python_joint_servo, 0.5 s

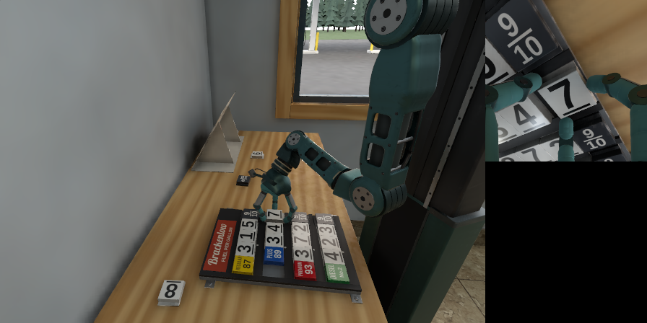R joints 78 -11 112 41 -96 103, 202 -214 32, 2 4 -100, -100 -9 -2, 61, tips 0 -40 153, 30 18 151, -36 21 152. Torso joints 812. Base. Camera 489 392 573, -25 -85 -47, -96 29 -1
arm.servo_j([1.370, -0.187, 1.951, 0.724, -1.675, 1.805])
arm.gripper.move(0.061)
arm.move_thumb(0.000, -0.040, 0.153)
arm.move_index(0.030, 0.018, 0.151)
arm.move_middle(-0.036, 0.021, 0.152)
torso.move(0.812)
base.move(0.000, 0.000, 0.000)

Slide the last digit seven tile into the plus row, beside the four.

arm.servo_j([1.273, -0.270, 2.018, 0.768, -1.646, 1.903])
arm.gripper.move(0.068)
arm.move_thumb(0.000, -0.042, 0.153)
arm.move_index(0.036, 0.021, 0.152)
arm.move_middle(-0.037, 0.021, 0.152)
